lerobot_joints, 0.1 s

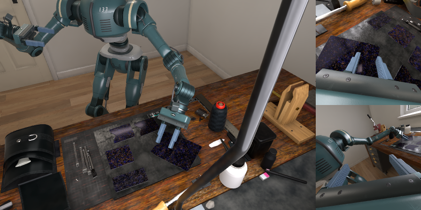R joints 47 32 -19 102 -53 89 -41, 392 -89 259, -34 93 -17, 94 32 -10, 110. L joints 38 50 -5 55 -110 59 -41, 613 569 26, 74 -12 -66, -19 -98 -3, 44. Torso joints 346. Camera 1104 742 649, -71 -28 -64, -36 93 -2
{"right_j1.pos": 46.7, "right_j2.pos": 31.7, "right_j3.pos": -19.4, "right_j4.pos": 101.5, "right_j5.pos": -52.9, "right_j6.pos": 88.6, "right_j7.pos": -41.0, "right_grip.pos": 100, "left_j1.pos": 38.2, "left_j2.pos": 49.7, "left_j3.pos": -5.1, "left_j4.pos": 54.9, "left_j5.pos": -110.2, "left_j6.pos": 59.1, "left_j7.pos": -40.7, "left_grip.pos": 40, "t1.pos": 346.4}

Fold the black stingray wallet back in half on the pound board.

{"right_j1.pos": 46.9, "right_j2.pos": 31.6, "right_j3.pos": -19.6, "right_j4.pos": 101.3, "right_j5.pos": -53.0, "right_j6.pos": 88.5, "right_j7.pos": -41.0, "right_grip.pos": 100, "left_j1.pos": 39.7, "left_j2.pos": 49.4, "left_j3.pos": -5.9, "left_j4.pos": 52.0, "left_j5.pos": -110.5, "left_j6.pos": 58.9, "left_j7.pos": -42.8, "left_grip.pos": 31, "t1.pos": 346.1}
